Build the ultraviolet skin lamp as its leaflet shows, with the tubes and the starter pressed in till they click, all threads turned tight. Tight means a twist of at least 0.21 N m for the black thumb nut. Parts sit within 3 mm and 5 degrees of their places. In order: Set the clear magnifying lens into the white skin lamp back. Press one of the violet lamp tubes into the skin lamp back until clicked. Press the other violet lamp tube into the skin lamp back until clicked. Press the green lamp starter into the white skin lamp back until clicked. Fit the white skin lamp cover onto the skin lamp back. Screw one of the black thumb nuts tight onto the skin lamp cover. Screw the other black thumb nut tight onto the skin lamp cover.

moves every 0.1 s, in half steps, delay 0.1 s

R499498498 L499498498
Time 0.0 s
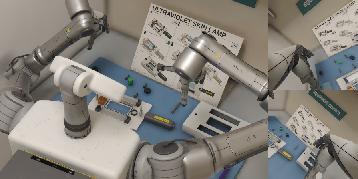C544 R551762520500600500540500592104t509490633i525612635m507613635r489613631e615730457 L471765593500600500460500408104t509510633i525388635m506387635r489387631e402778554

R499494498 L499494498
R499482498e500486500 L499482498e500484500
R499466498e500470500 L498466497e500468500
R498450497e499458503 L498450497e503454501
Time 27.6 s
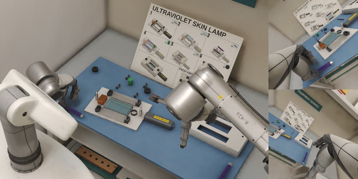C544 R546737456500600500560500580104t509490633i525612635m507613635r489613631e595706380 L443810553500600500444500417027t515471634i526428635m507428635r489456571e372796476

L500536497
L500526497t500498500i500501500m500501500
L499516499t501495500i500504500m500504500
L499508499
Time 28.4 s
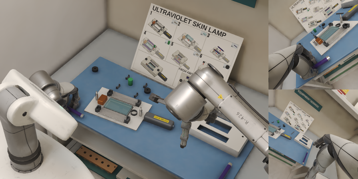C544 R546737456500600500560500580104t509490633i525612635m507613635r489613631e595706380 L443822554500600499444499417015t516465634i526433635m507433635r489456571e372798473

Lt500499500i500501500m500499500
Lt501492497i499503498m500503498r500500499
L500494497t502483494i498507497m500507497r500500497
L506466497500498500500t502479492i498510496m499509496
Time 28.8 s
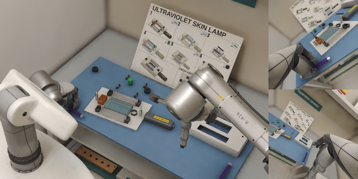C544 R546737456500600500560500580104t509490633i525612635m507613635r489613631e595706380 L443821554500600499444499417012t516463634i526435635m507434635r489456571e372798473

L514432497t502481493m499509496r500500497
L538408493499494496500t501482493r500500497
L565408488496492493500t501482493r500500497
L596438482494490494500t501482494r500500497
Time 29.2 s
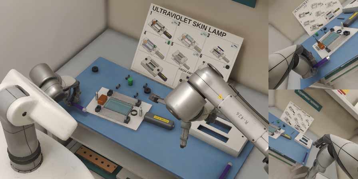C544 R546737456500600500560500580104t509490633i525612635m507613635r489613631e595706380 L447810553501600499446500416010t517461634i525435635m506435634r489456567e375796478

L617472478494490494500t501482494r500499497
L628498475496490493500t501482494r500499497
L623512475497490494500t501482493r500499497
L596530479497492494500t501482493r500499498
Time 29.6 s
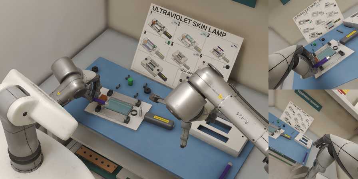C544 R546737456500600500560500580104t509490633i525612635m507613635r489613631e595706380 L470803550506600496452499412010t517461634i525435635m506435634r489455563e395797484

L565542485500494494500t501482493
L530532493501496496500t501482493r500498499
L508512497t501482493
L499500499t500482493
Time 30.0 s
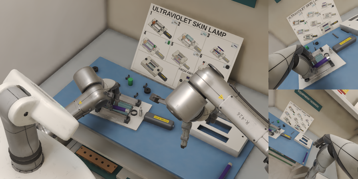C544 R546737456500600500560500580104t509490633i525612635m507613635r489613631e595706380 L486809547509599495457499410010t517461634i525435635m506435634r489454561e406799481

Lt500482493
Lt500482493
Lt500482494
L497498500t500482494
Lt500482493
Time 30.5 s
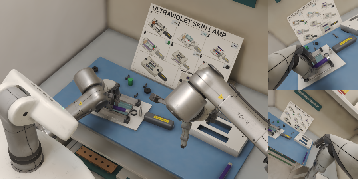C544 R546737456500600500560500580104t509490633i525612635m507613635r489613631e595706380 L486810547509599495457500410010t517461634i525435635m506435634r489453560e406799481

L497500500t500482493
Lt500482493
L497498500t500482493
Lt500482493
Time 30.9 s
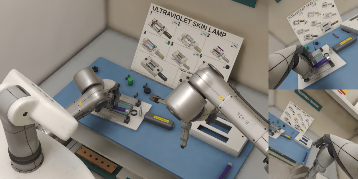C544 R546737456500600500560500580104t509490633i525612635m507613635r489613631e595706380 L485810547509599495457500410010t517461634i525435635m506435634r489453560e406799481

L497506497500500503500t500482493
L499520493503498508500t499482494
L500526492504498510500t499482494
L499524493t499482494
L496516499t499482493
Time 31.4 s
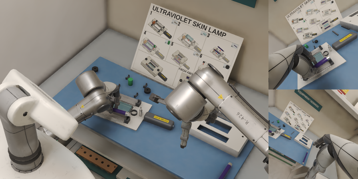C544 R546737456500600500560500580104t509490633i525612635m507613635r489613631e595706380 L485813546506600496457499410010t517461634i525435635m506435634r489453560e406800480

L493510501t499482493
L493504501503500503500t499482493
L496504499506500508500t499482493
L499506499506498511500t499482493
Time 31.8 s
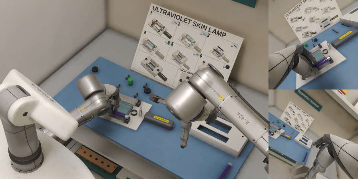C544 R546737456500600500560500580104t509490633i525612635m507613635r489613631e595706380 L485816546504600498457499410010t517461634i525435635m506435634r489453560e405800479

L500508500506498514500t499482493
L499504499504500510500t499482494
Lt498482494
L496500499501500501500t498483493
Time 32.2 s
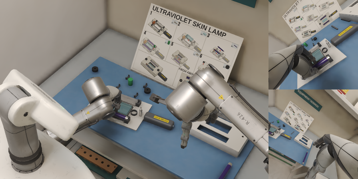C544 R546737456500600500560500580104t509490633i525612635m507613635r489613631e595706380 L485817546495600501458499409010t517461634i525435635m506435634r489453560e407800480

Lt498483493
Lt498483493
Lt499491497i499505498m500505498
L496498499t500500501i500501500m500501500
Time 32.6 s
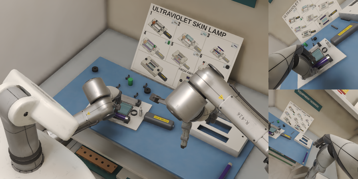C544 R546737456500600500560500580104t509490633i525612635m507613635r489613631e595706380 L485817546494600502458500409010t517461633i525435635m506435634r489453560e407800480

L494494500497500497500t500501500i500499500m500499500
L494492500496500490500
L494486500497500489500t500501500i500499500m500499500
L499480499499500493500t500501500i500499500m500499500
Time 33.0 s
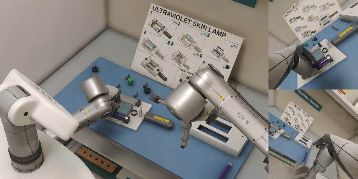C544 R546737456500600500560500580104t509490633i525612635m507613635r489613631e595706380 L485817546498600500458500409013t516463634i526433635m507433635r489453560e406800480

L499482499t499503500i500497500m500497500r500501501
L501490499t499504500i500498500m500498500r500502505
Lt499504500r500503507
L499498499r500503507
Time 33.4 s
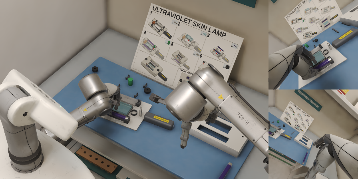C544 R546737456500600500560500580104t509490633i525612635m507613635r489613631e595706380 L485814546500600500458500409019t516466634i526431635m507431635r489455563e406800480

Lt500497500i500503500m500503500r500501507
Li500504500m500504500r500500504
Li500505500m500504500
Lt500497500i500505500m500504500
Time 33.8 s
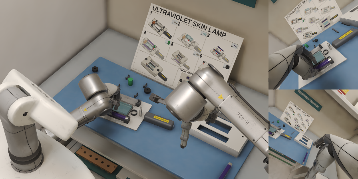C544 R546737456500600500560500580104t509490633i525612635m507613635r489613631e595706380 L485814546500600500458500409014t516464634i526434635m507434635r489456571e407800480

Lt500497500i500505500m500504500
Lt500497500i500505500m500504500
Lt500497500i500505500m500504500
Lt500497500i500505500m500504500
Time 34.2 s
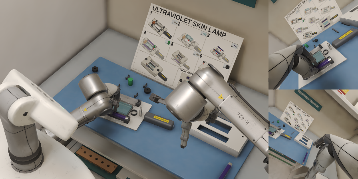C544 R546737456500600500560500580104t509490633i525612635m507613635r489613631e595706380 L485814546500600500458500409005t517461634i526440636m507439635r489456571e407800480

Lt500497500i500505500m500504500
Lt501497500m500504500
Lt501497500
L499502499t501497500
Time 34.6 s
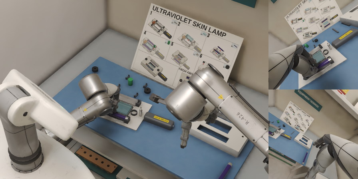C544 R546737456500600500560500580104t509490633i525612635m507613635r489613631e595706380 L485814546500600500458500409000t517458634i526445636m507444635r489456571e407800480

L499504499t500499500
L499504499t500495499i499503499m500503499r500500499
L499502499t501488495i498507497m500506497r500500497
L499502499t502480492i497510495m499509495r500500497
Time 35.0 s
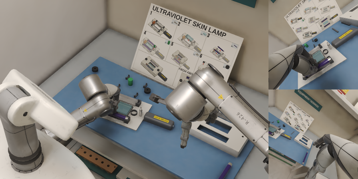C544 R546737456500600500560500580104t509490633i525612635m507613635r489613631e595706380 L485815546500600500458500409000t517456634i526445636m507446635r489456570e406800480

L499504499t501488495i498506497m499505497r500500497
L499510499t500498499i499502499m500500501r500500497
L497514500t500501500i499501500r500500497
L496520499r500499497
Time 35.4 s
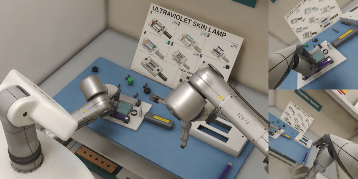C544 R546737456500600500560500580104t509490633i525612635m507613635r489613631e595706380 L485815546501600500458501409000t518455633i526446635m506447634r489456566e406800479

L496524499i500501500m500499500
L496528496m500499500r500499500
L496530496
hold
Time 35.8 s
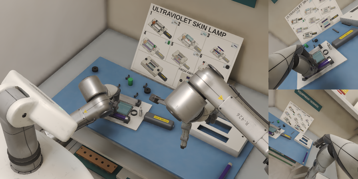C544 R546737456500600500560500580104t509490633i525612635m507613635r489613631e595706380 L486816547502600501458502409000t517457634i525447635m506449634r489455564e406800479

hold
L497496494496502504500i500499500
L503462489496506504500t500502500i501494501m501494502r500501502
L528430477500522503500t498510500i502488500m501486501r500501505e519478535
L552416459501540501500t498515501i501484501m500482501r500501506e526472545
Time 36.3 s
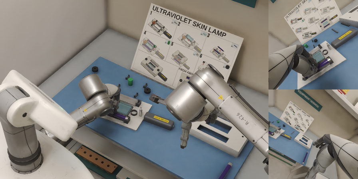C544 R546737456500600500560500580104t509490633i525612635m507613635r489613631e595706380 L486813546501600499456500410000t517456634i526444635m507446634r489455565e407800480

L576442440500548500500t498512500i500486500m500486500
L593472428499550499500i499493500
L601492426499550499500t500501500i499498499
L603496424500550500500
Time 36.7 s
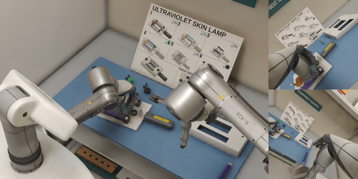C544 R546737456500600500560500580104t509490633i525612635m507613635r489613631e595706380 L501802535500600500431500427027t515471634i527428636m507428635r489456571e414796486

L603498424499550499500
L601498423499550499500
L601496423499550499500
L603494424500550497500e558460526
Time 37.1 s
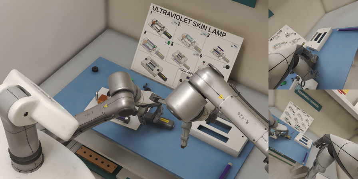C544 R546737456500600500560500580104t509490633i525612635m507613635r489613631e595706380 L522802520499600500410499456026t515471634i526428635m507428635r489456571e425792488

L603496424499550496500e558450535
L600498427497550497500e563442539
L600496424497550497500e568430542
L600496424500550497500e575416540
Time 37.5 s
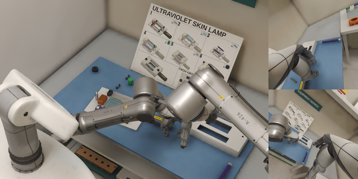C544 R546737456500600500560500580104t509490633i525612635m507613635r489613631e595706380 L544802505499600500400499491026t515470634i526428635m507428635r489456571e438783494

L600496424499550496500e584410529
L601496426497550497500e598418501
L600496427497548497500e609430469
L597500427499548496500
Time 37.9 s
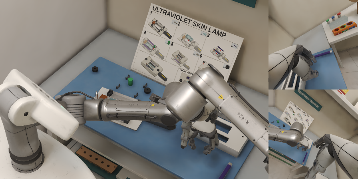C544 R546737456500600500560500580104t509490633i525612635m507613635r489613631e595706380 L565802489499600500404499527026t515470634i526428635m507428635r489456571e456765499

L579514440499540496500
L555526456500532497500e576452443
L527520476500518497500e545468466
hold
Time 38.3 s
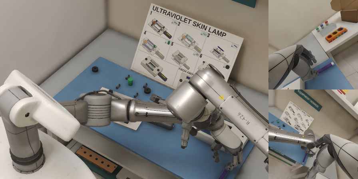C544 R547737456500600500560500580104t509490633i525612635m507613635r489613631e595706381 L582805477499600500416499554026t515470634i526428635m507428635r489456571e475754488

L497498500
hold
hold
hold
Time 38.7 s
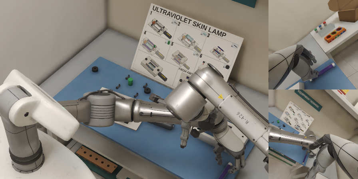C544 R546737456500600500560500580104t509490633i525612635m507613635r489613631e595706381 L584806476500600500417500556026t515470634i526428635m507428635r489456571e477752487

hold
L494512500e504494499
L492526500e501492501
L490532502e503492503
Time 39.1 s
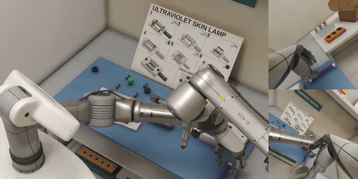C544 R546737456500600500560500580104t509490633i525612635m507613635r489613631e595706381 L584807476500600500417500556026t515470634i526428635m507428635r489456571e477752488

L492532500e503490500
L494536500e508492491
L496538499e510492487
L496534499e511496486
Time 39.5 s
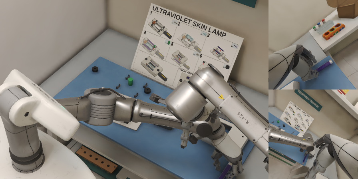C544 R546737456500600500560500580104t509490633i525612635m507613635r489613631e595706381 L583815476500600500417500556026t515470634i526428635m507428635r489456571e477751488

L496524499501498499500t500498500i500501500m500501500e511496489
L496514499t501495500i500504500m500504500e511494491
L494506500t501495500e508492494
L496500499500500500500t501495500i500504500m500504500
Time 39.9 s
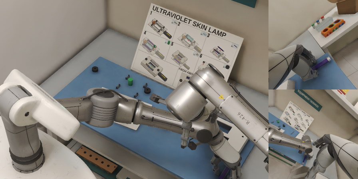C544 R546737456500600500560500580104t509490633i525612635m507613635r489613631e595705381 L583821476500600500417500555023t515468634i526429635m507429635r489456571e478750487

Lt501496500i500504500m500504500
Lt501496500i500504500m500504500
Lt501496500i500504500m500505500
Lt500497499i499501500m500501500
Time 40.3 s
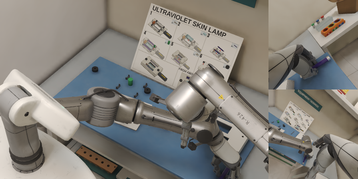C544 R546737456500600500560500580104t509490633i525612635m507613635r489613631e595706381 L583822476500600500417500555014t516464634i526434635m507434635r489456571e479749487

Lt501489496i499504498m499504497r500500498
Lt502481493i498508497m499508496r500500497
Lt502480492i498510496m499509495r500500497
Lt502481493i498510497m500510496r500500497
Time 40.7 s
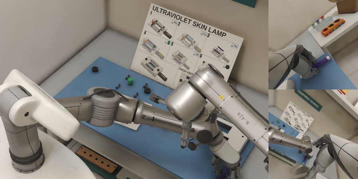C544 R546737456500600500560500580104t509490633i525612635m507613635r489613631e595706381 L583822476500600500417500555011t517462634i526435635m507435635r489456569e478749487

Lt501481493r500500497
L493496499t501481493r500500497
Lt501481493m499509496r500499497
Lt501481493r500499497
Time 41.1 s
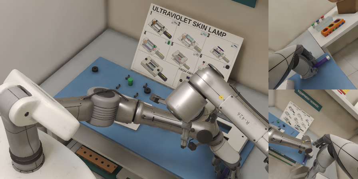C544 R546737456500600500560500580104t509490633i525612635m507613635r489613631e595706381 L583822476500600500417500555010t517461634i525435635m507435635r489456565e478749488

Lt501481493r500499497
L496496499t501481493r500499497
Lt501481493
L493478501500498500500t501481493r500499499
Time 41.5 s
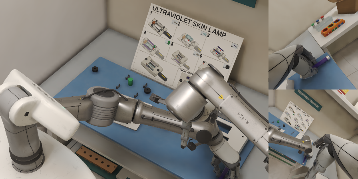C544 R546737456500600500560500580104t509490633i525612635m507613635r489613631e595705381 L583822476500600500417500555010t517461634i525435635m507435635r489455562e478749488

L490444504500494500500t501481493
L478416520500484500500t500481493
L459404539497468500500t500482493
L437422564496456501500t500482493
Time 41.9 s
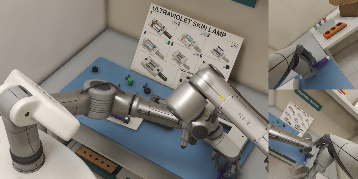C544 R546737456500600500560500580104t509490633i525612635m507613635r489613631e595706381 L581812478500600501414499551010t517461634i525435635m507435635r489454561e474746495

L419456583496452501500t500482493
L407486594496452501500t500482493
L405498597496450501500t500482493
L406500598496450501500t500482493e399520546
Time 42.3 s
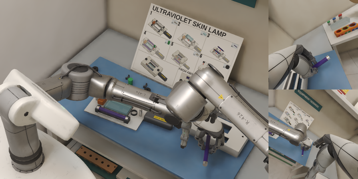C544 R546737456500600500560500580104t509490633i525612635m507613635r489613631e595706380 L566801494500600498402500520010t517461634i525435635m507435635r489454561e454746512

L406500598496452501500t500482493e403516539
L405500600497452500500t499482493e406516531
L403502598497452500500t499482493
L403502598497452500500t499482493
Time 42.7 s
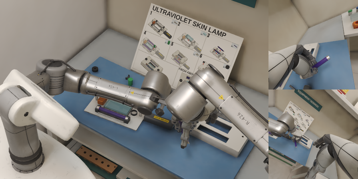C544 R546737456500600500560500580104t509490633i525612635m507613635r489613631e595706380 L547801514501600496401501485010t517461634i525435635m507435635r489454561e433750521

L405502597496452501500t499482493
L406500598497450500500t499482493
L406500598497450500500t499482493e427504506
L405500597497452500500t499482493e431500505
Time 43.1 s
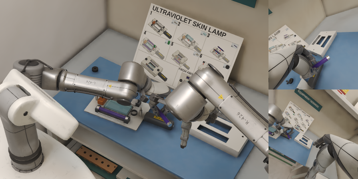C544 R546737456500600500560500580104t509490633i525612635m507613635r489613631e595706380 L528801534504600494412500452010t517461634i525435635m507435635r489454561e414753523

L405500597499452499500t499482493e436500502
L406504596499452499500t499482493e443502498
L409512596499452499500t498482493e452506495
L420526581499456499500t498482493e465514490
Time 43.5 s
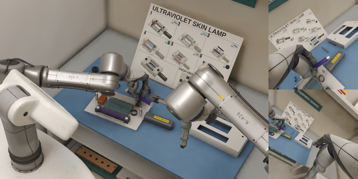C544 R546737456500600500560500580104t509490633i525612635m507613635r489613631e595706380 L509802554508600494434500425010t517461634i525435635m507435635r489454561e399753524

L440542561500462500500t498482493
L464540534500474500500t498482493
L485522513t498482493
Lt498482493
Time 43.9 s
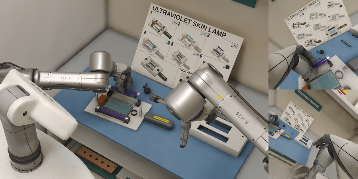C544 R546737456500600500560500580104t509490633i525612635m507613635r489613631e595706380 L496808568510599494457499410010t517461634i525435635m507435635r489454561e393757522

Lt498482493
Lt498482493
Lt497482493
Lt497482494
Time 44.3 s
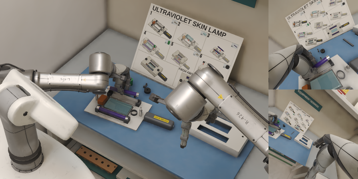C544 R546737456500600500560500580104t509490633i525612635m507613635r489613631e595706380 L495809568510599495458500409010t517461634i525435635m507435635r489454561e393757521

L501500499t497482494
L503500497t497482493
Lt497482493
Lt497482493
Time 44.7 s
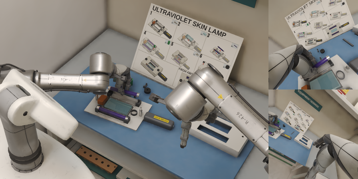C544 R546737456500600500560500580104t509490633i525612635m507613635r489613631e595706380 L496810568510599495457500410010t517461634i525435635m507435635r489454561e394757521

Lt497482493
L499500499t497482493
L500512503500502500500t497482493
L501528504501506501500t496482493
L501532504t496482493
L500524500t496482493
